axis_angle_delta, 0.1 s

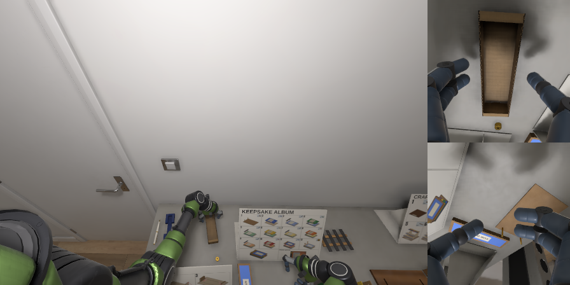R 326 -291 108, -13 22 -97, -68 -73 -7, 36, tips 0 -27 130, 12 26 130, -12 26 131. L 524 121 63, 0 0 -100, 31 -95 0, 77, tips 0 47 145, 12 -47 147, -12 -47 147. Base. Camera 115 16 1043, 72 15 -67, 20 -98 0

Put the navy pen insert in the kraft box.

right position: 0.0 0.0 0.0; gripper: 3.6; thumb: 0.0 0.0 0.0; index: 0.0 0.0 0.0; middle: 0.0 0.0 0.0
left position: -0.1 0.0 0.9; rotation: -0.06 1.00 0.05 0.2; gripper: 7.8; thumb: 0.0 0.0 0.0; index: 0.0 0.0 0.0; middle: 0.0 0.0 0.0
base: 0.0 0.0 0.0
